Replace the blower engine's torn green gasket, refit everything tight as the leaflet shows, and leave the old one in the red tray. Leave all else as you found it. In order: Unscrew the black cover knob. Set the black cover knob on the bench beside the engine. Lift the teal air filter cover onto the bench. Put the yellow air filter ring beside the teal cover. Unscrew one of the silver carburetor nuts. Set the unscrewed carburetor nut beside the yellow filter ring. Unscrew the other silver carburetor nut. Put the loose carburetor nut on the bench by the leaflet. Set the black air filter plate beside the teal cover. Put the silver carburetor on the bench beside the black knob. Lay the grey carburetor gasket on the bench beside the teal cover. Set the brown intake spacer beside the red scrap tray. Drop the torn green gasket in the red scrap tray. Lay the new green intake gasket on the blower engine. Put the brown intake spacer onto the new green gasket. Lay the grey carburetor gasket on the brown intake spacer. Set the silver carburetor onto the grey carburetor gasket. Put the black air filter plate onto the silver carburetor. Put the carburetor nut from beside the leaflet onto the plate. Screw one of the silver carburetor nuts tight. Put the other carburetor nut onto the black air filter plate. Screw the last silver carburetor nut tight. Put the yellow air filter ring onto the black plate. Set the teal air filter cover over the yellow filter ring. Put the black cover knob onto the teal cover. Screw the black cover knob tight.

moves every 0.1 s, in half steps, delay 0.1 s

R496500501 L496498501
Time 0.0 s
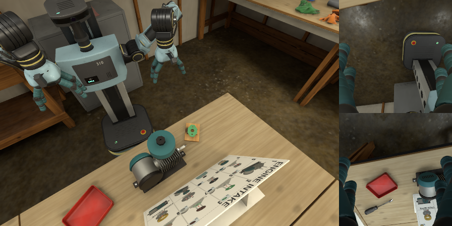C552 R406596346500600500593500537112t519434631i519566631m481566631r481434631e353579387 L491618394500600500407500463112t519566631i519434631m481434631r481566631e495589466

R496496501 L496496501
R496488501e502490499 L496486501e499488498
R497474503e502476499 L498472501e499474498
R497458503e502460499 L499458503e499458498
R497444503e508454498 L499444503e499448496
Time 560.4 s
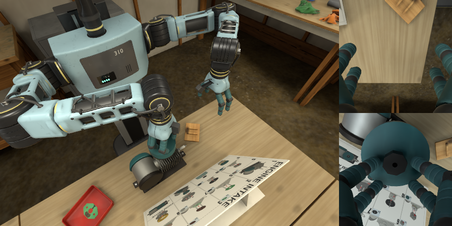C552 R489622316500600500533500594038t519473631i519527631m481526631r481474631e413571304 L535626360500600500446500584100t519558631i519442631m481442631r481558631e550582434

R493500523500352500500e501514497
R486500523500352500500e496512495
R483498520500352500500e496516493
R480498515500350500500e489514491
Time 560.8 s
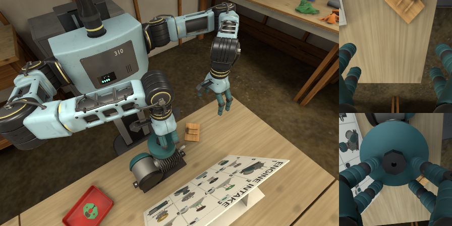C552 R489622320500600500452500587038t519473631i519527631m481526631r481474631e414573304 L535626360500600500446500584100t519558631i519442631m481442631r481558631e550582434

R476498512500350500500e489512491
R480500509500376500500
R485500505500422500500
R492500502500464500500
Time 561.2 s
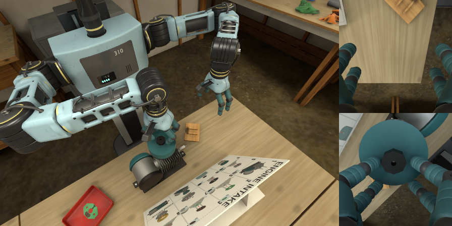C552 R486622322500600500403500524038t519473631i519527631m481526631r481474631e412575303 L535626360500600500446500584100t519558631i519442631m481442631r481558631e550582434

hold
hold
hold
Rt500505500i500494500m500495500r500505500
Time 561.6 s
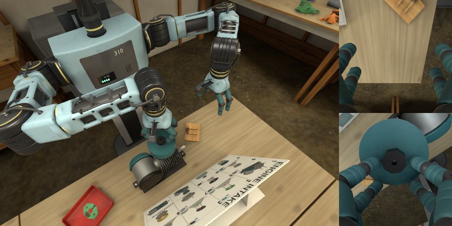C552 R485622322500600500400500508038t519473631i519527631m481526631r481474631e411576302 L535626360500600500446500584100t519558631i519442631m481442631r481558631e550582434

R498498501
R498498501502502499500t500505500i500494500m500495500r500505500
R500498500502510499500t500499500i500495500m500495500r500505500
R504498499502548499500t500507498i500489497m500490497r500511497
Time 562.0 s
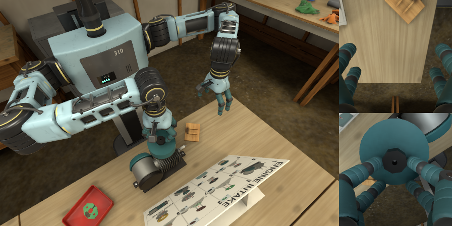C552 R485622322500600500400500509028t519477631i519522632m481522631r481479631e412576302 L535626360500600500446500584100t519558631i519442631m481442631r481558631e550582434

R511500494500592500500t500521491i500468484m500470485r500530485
R516500491500628500500t500534482i500454467m500457469r500543469e511488509
R517498486500644500500t500535480i500453464m500463470r500537470e514484510
R512498484500648500500t500533482i500454466m500471478r500529477e511484509
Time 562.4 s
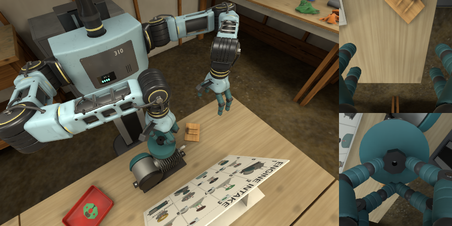C552 R487623321500600501417500556023t519480630i519519631m481505625r481495625e413575303 L535626360500600500446500584100t519558631i519442631m481442631r481558631e550582434

R508498481500648500500t500531484i500455469m500473481r500527480e509486508
R503496478498648501500t500530485i500456470m500474482r500526481e504488505
R499496477498650501500t500529486i500457471m500475482r500525482e497488503
R493496477498650501500i500458472m500476483r500525483e492488501
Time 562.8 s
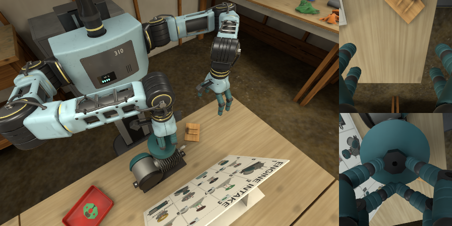C552 R490623318500600501486499599023t518480630i519519631m481505625r481495625e414573304 L535626360500600500446500584100t519558631i519442631m481442631r481558631e550582434

R489498478500650500500t500528487i500459474m500477484r500524484e489486499
R483496480500650500500m500477485r500523485e487484498
R480496483500650500500t501527488i500460475m500478485e484484497
R475496487500648500500e484484497
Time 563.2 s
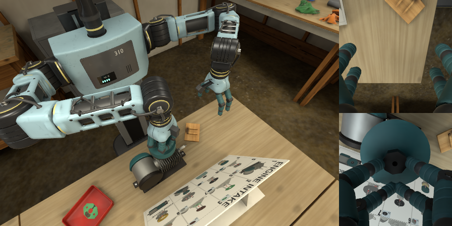C552 R489623314500600501565499576023t518480630i519519631m481505625r481495626e412571304 L535626360500600500446500584100t519558631i519442631m481442631r481558631e550582434

R472496492500648500500t501526489i500461477m500479487r500521486e482482497
R470496497501648502500t500525489i500462477e479480498
R471496503501650502500t500524490i500462478m500480488r500520487e481478500
R471498507501650502500t500523491i500464480m500482489r500518489e482476502
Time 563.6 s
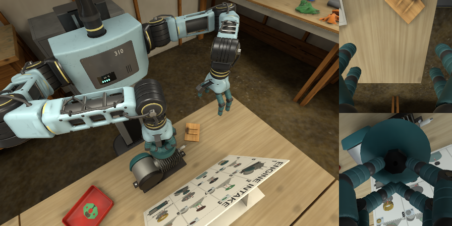C552 R485623313501600500600499502023t519480630i519519631m481505626r481495626e409568304 L535626360500600500446500584100t519558631i519442631m481442631r481558631e550582434

R473496513500648500500t500522491i500465480r500517489e484476503
R476496516500648500500i500466481m500484490r500516490e485474505
R479496519502648499500t500520492i500467482m500485491r500515491e488474508
R485498524502650499500i500468484m500486492r500514492e493472511
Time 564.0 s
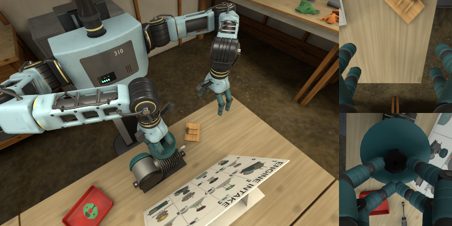C552 R481623314500600499568499427024t518480630i519520631m481505626r481495626e405563304 L535626360500600500446500584100t519558631i519442631m481442631r481558631e550582434

R487498525502650499500t500519493e499470515
R494496527502650499500i500469484m500487493r500513493e504470518
R498496526502650499500e509468520
R503496524502650499500i499469485e514470523
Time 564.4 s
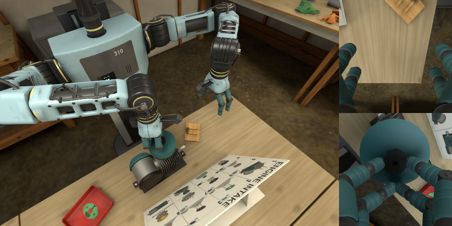C552 R480623318500600500491500400024t518480630i519520631m481506626r481495626e404558306 L535626360500600500446500584100t519558631i519442631m481442631r481558631e550582434

R507498523502642499500t501518493m500488493r500512493e517470526
R505496517500604500500i499470485
Rt502517494i499472486m500489494r500511494
R508498498500524500500t502516494i499473487m500490495r500510494
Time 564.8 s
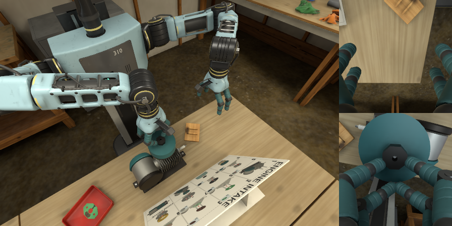C552 R480622322500600500428500431022t517480630i519519631m481506626r481495626e406553310 L535626360500600500446500584100t519558631i519442631m481442631r481558631e550582434

Rt502515495i499475489m500491496r500509496
Ri499475489m500492496r500508496
Rt501515495i498475489
Rt500508498i499487496m500496498r500504498
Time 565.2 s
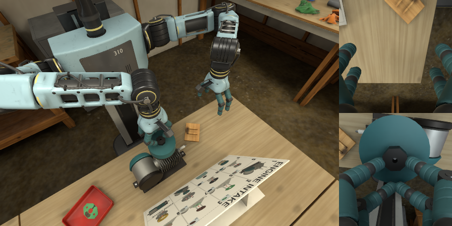C552 R481622322500600500424500435024t518480630i519519631m481506626r481494626e407553311 L535626360500600500446500584100t519558631i519442631m481442631r481558631e550582434

Rt499500500i500500499m500499500r500501500
R501498497499498498500t500498500i500502500m500502500r500498500
Rt500496500i500504500m500504500r500496500
R494498495500472500500t501493500i500506500m500512502r500488502
R489498493500432500500i500506500m500514503r500485503
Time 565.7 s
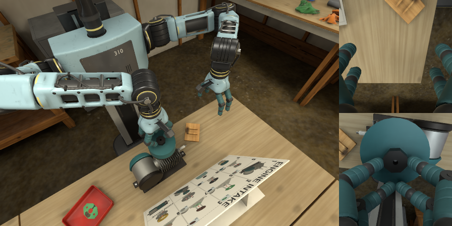C552 R482622321500600500424500435029t517477631i519523631m481508627r481492627e407553311 L535626360500600500446500584100t519558631i519442631m481442631r481558631e550582434

R486498488500392500500t501498500i500503499m500514503r500486503
R488500481500368500500m500510502r500490502e488530476
R491500478500360500500i500499500m500506502e491530478
R497500476499358498500m500504501r500496501e496530480
